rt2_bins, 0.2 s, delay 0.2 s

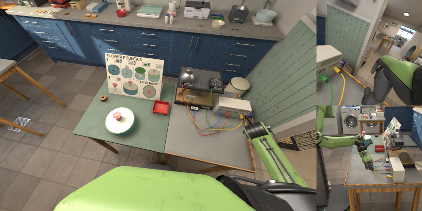R 395 -507 107, 22 -10 -97, 10 -99 13, 28, tips 16 17 107, 16 77 108, 7 44 74, -10 40 66. Base. Camera 119 6 743, 54 5 -84, 10 -100 0

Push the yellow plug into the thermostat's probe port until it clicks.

1 128 128 128 128 128 128 179 128 128 128 128 128 128 128 128 128 128 128 128 128 128 128
